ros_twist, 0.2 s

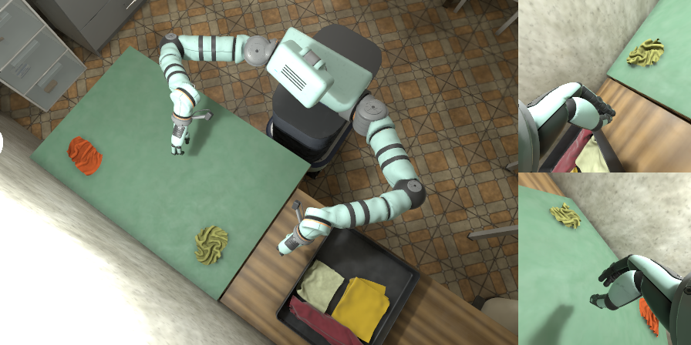R 606 -244 124, 5 1 -100, 99 13 5, 26, tips 12 20 105, 18 59 106, 4 58 105. L 686 230 129, 0 0 -100, -98 21 0, 0, tips 10 -38 102, 19 -40 105, 3 -42 106. Base. Camera 761 195 1245, -20 -15 -97, -57 82 -1

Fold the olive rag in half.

right_twist: {linear: {x: 0.039, y: 0.037, z: -0.007}, angular: {x: 0.00, y: 0.00, z: 0.13}}
right_gripper: {position: 0.027}
right_thumb: {thumb_x: 0.000, thumb_y: 0.000, thumb_z: 0.000}
right_index: {index_x: 0.000, index_y: 0.000, index_z: 0.000}
right_middle: {middle_x: 0.000, middle_y: 0.006, middle_z: 0.000}
left_twist: {linear: {x: 0.013, y: -0.030, z: -0.007}, angular: {x: 0.00, y: 0.00, z: 0.04}}
left_gripper: {position: 0.000}
left_thumb: {thumb_x: 0.000, thumb_y: 0.000, thumb_z: 0.000}
left_index: {index_x: 0.000, index_y: 0.000, index_z: 0.000}
left_middle: {middle_x: 0.003, middle_y: -0.006, middle_z: -0.004}
cmd_vel: {linear: {x: 0.000, y: 0.000}, angular: {z: 0.00}}
